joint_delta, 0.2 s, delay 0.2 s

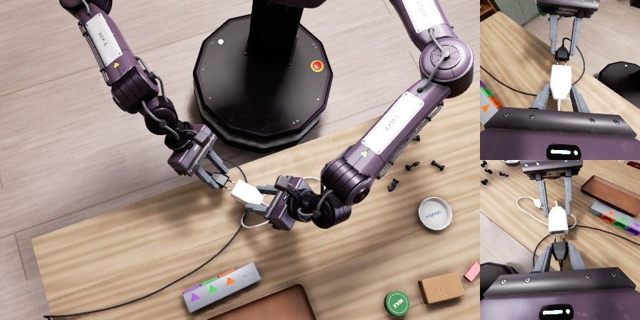R joints 65 39 -60 93 -59 -2 -125, 585 -16 65, 29 68 -67, 95 -27 14, 34. L joints 104 31 -119 68 -39 53 -140, 612 83 66, -8 -68 -72, -96 26 -14, 41. Torso joints 592. Camera 881 65 1236, -28 -3 -96, -25 97 4

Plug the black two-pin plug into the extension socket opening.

R508477494487500490506466 L498497506505501493506490
